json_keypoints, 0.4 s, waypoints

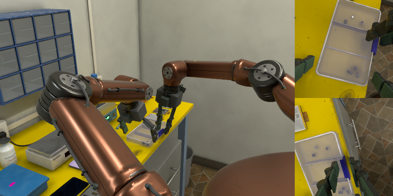R 825 5 44, 12 12 -99, -72 -68 -17, 28. L 808 113 33, 23 -25 -94, -73 -69 0, 131. Camera -134 358 620, 88 -26 -39, -29 -96 -1
{"right": {"points": [810.2, -9.2, 162.5, 842.1, 21.2, 48.4, 808.0, -11.0, 40.2]}, "left": {"points": [780.0, 142.3, 145.8, 753.4, 60.7, 32.9, 863.0, 164.6, 33.0]}}

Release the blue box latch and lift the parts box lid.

{"right": {"points": [807.0, -12.1, 162.9, 838.9, 18.2, 48.7, 804.7, -14.0, 40.6]}, "left": {"points": [779.6, 142.9, 148.3, 758.8, 66.9, 35.4, 856.7, 159.8, 35.5]}}
